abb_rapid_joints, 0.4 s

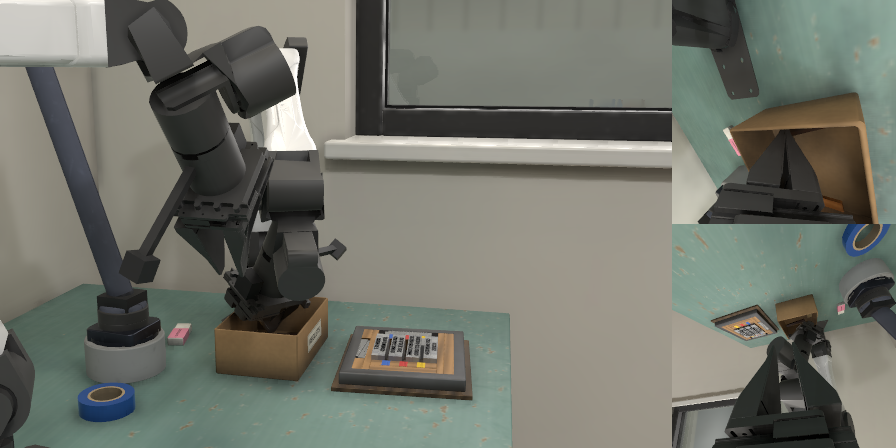R joints 39 -22 112 64 58 -47, 209 -101 183, -4 64 -77, -100 -5 1, 22. L joints 57 8 126 69 73 -62, 134 163 19, -45 17 -88, 79 -39 -48, 0. Camera 558 -747 379, -33 92 -21, 94 34 0
T_ROB_R: MoveAbsJ [38.8,-22.0,112.2,64.3,58.5,-46.5], vmax, fine, tool0;
T_ROB_R: g_MoveTo 21.8;
T_ROB_L: MoveAbsJ [57.5,7.9,126.5,69.2,73.4,-61.7], vmax, fine, tool0;
T_ROB_L: g_MoveTo 0.0;

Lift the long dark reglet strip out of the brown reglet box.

T_ROB_L: MoveAbsJ [57.8,8.1,125.7,69.0,74.5,-62.9], vmax, fine, tool0;
